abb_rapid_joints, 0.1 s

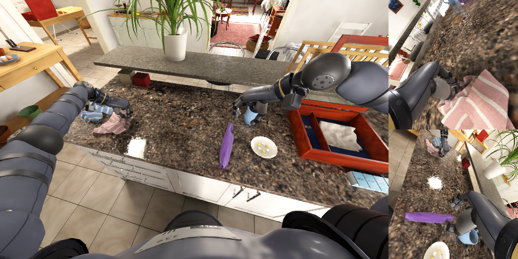R joints 117 76 -105 131 95 -58 13, 423 -218 213, -1 1 -100, 73 68 0, 43, tips 15 18 124, 24 77 125, 6 76 125, -10 41 66, -21 39 60. L joints 71 32 -67 30 109 -78 -86, 665 313 18, 0 -1 -100, -24 97 -1, 0, tips 14 -35 125, 23 -47 125, 7 -48 126, -10 -43 56, -22 -42 51. Torso joints 751. Base. Head -6 52. Camera 126 -7 546, 62 -6 -78, -10 -100 0
T_ROB_R: MoveAbsJ [117.1,75.9,-105.5,130.5,94.5,-57.8,13.2], vmax, fine, tool0;
T_ROB_R: g_MoveTo 43.3;
T_ROB_R: Set_thumb [14.7,17.9,124.0];
T_ROB_R: Set_index [23.6,76.6,125.1];
T_ROB_R: Set_middle [5.9,75.8,124.9];
T_ROB_R: Set_ring [-9.5,40.6,66.0];
T_ROB_R: Set_little [-21.1,38.9,59.8];
T_ROB_L: MoveAbsJ [71.5,31.7,-66.9,30.3,108.6,-77.8,-86.0], vmax, fine, tool0;
T_ROB_L: g_MoveTo 0.0;
T_ROB_L: Set_thumb [14.1,-35.1,124.7];
T_ROB_L: Set_index [23.0,-47.4,124.8];
T_ROB_L: Set_middle [6.8,-48.4,126.0];
T_ROB_L: Set_ring [-9.8,-43.0,55.8];
T_ROB_L: Set_little [-21.7,-41.7,51.2];
Set_torso [751.3];
Set_base [0.0,0.0,0.0];
Set_head [-5.7,51.7];

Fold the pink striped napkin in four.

T_ROB_R: g_MoveTo 43.6;
T_ROB_R: Set_thumb [14.5,17.7,124.0];
T_ROB_R: Set_index [23.5,76.7,125.1];
T_ROB_R: Set_middle [5.9,76.0,124.9];
T_ROB_R: Set_ring [-9.6,40.7,66.1];
T_ROB_R: Set_little [-20.9,39.7,59.5];
T_ROB_L: MoveAbsJ [72.2,32.4,-66.7,31.5,108.4,-78.4,-84.9], vmax, fine, tool0;
T_ROB_L: g_MoveTo 0.2;
T_ROB_L: Set_thumb [16.1,-52.4,119.1];
T_ROB_L: Set_index [22.2,-42.1,122.7];
T_ROB_L: Set_middle [5.4,-40.2,121.7];
T_ROB_L: Set_ring [-10.0,-43.2,55.6];
T_ROB_L: Set_little [-21.1,-40.9,51.8];
